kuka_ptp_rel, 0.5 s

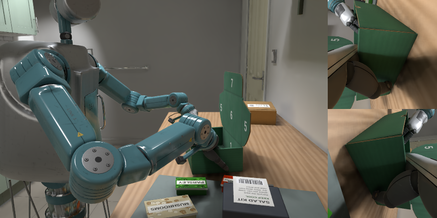R joints 44 42 -46 102 61 -47 -58, 563 -155 881, 60 -1 -80, 9 99 5, 10, tips 15 35 123, 21 59 125, 6 61 125. L joints 47 32 -48 97 57 -47 -60, 574 87 878, 63 -5 -77, 0 100 -6, 9, tips 16 -37 123, 23 -60 124, 5 -62 124. Torso joints 295. Base. Camera 336 -879 1230, 6 98 -21, 100 -7 -4

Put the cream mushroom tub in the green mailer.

R: PTP_REL {A1 0.18, A2 -0.05, A3 0.03, A4 0.15, A5 -0.07, A6 -0.25, A7 0.24}
R: GRIP(30.1)
R: SET_thumb({thumb_x -0.1, thumb_y -10.3, thumb_z 1.1})
R: SET_index({index_x 0.0, index_y 9.3, index_z 0.1})
R: SET_middle({middle_x -1.0, middle_y 7.1, middle_z -0.1})
L: PTP_REL {A1 0.19, A2 0.08, A3 0.10, A4 0.26, A5 0.05, A6 -0.32, A7 0.23}
L: GRIP(29.8)
L: SET_thumb({thumb_x -0.9, thumb_y 10.9, thumb_z 2.0})
L: SET_index({index_x -2.3, index_y -8.3, index_z 1.2})
L: SET_middle({middle_x 0.0, middle_y -6.1, middle_z 0.9})
